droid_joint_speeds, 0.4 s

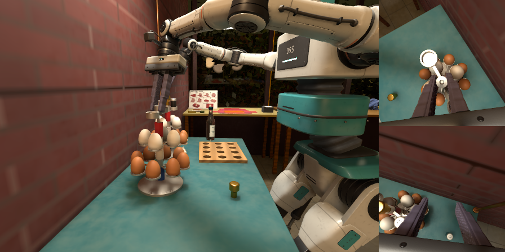R joints 108 59 -97 89 -95 73 29, 612 -360 313, 50 2 -87, 5 -100 1, 59. L joints 103 1 -98 57 -93 99 114, 587 74 266, 17 30 -94, 87 -49 0, 21. Torso joints 291. Base. Camera 483 698 339, 1 -98 -21, -100 0 -1

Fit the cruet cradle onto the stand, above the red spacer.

[0.00, 0.00, 0.00, 0.00, 0.00, 0.00, 0.00, 0.54, -0.02, 0.00, -0.01, 0.01, -0.01, -0.02, 0.01, 1.00, 0.000, 0.000, 0.000, 0.000]
